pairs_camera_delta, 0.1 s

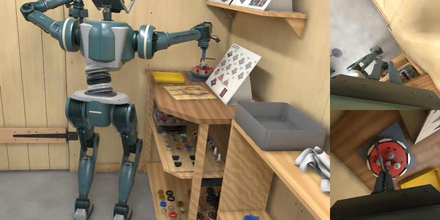R 258 -347 2166, -7 93 36, -21 34 -92, 4. L -535 -502 1996, -8 93 35, 66 -22 72, 20. Base. Camera 1388, 7 -93 -35

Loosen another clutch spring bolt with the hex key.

R: position x=+2 y=-9 z=-3 rotation rx=-1.2 ry=+13.8 rz=+5.1 grip=-3 | L: position x=+0 y=+0 z=+0 | base forward=+0 left=+0 turn_left=+0.0
